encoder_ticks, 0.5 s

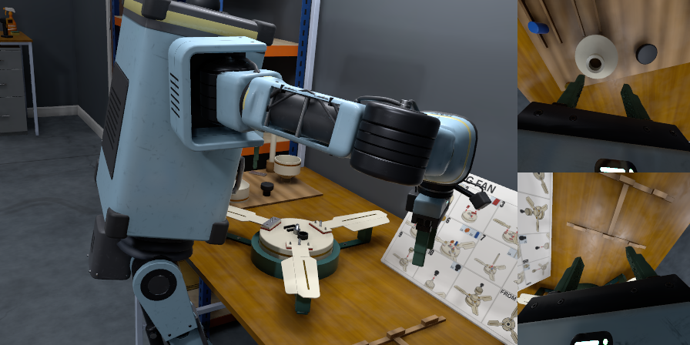R joints 103 73 -107 115 -96 77 -88, 381 -379 205, 0 0 -100, -76 -65 0, 74. L joints 66 84 -86 132 66 -71 -55, 268 371 133, 0 0 -100, 96 -30 0, 64. Torso joints 506. Base. Camera -259 -1112 668, 34 88 -34, 94 -34 6
3219,2875,836,3360,960,2922,1051,74,2801,3000,1072,3550,2803,1241,1422,64,506,0,0,2048

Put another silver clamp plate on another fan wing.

3219,2874,835,3359,960,2922,1051,74,2795,3221,983,3540,2834,1397,1344,71,506,0,0,2048
